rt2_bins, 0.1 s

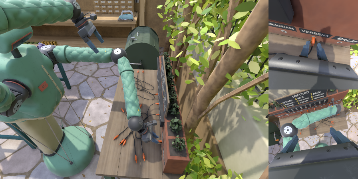R 555 32 1381, 50 0 -87, 1 -100 0, 110. L 912 -225 869, 65 -2 -76, -2 -100 0, 26. Base. Camera 817 -718 1761, -7 73 -68, 100 8 -1

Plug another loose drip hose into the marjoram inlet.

0 128 128 128 128 128 128 0 112 130 129 128 129 106 195 128 128 128
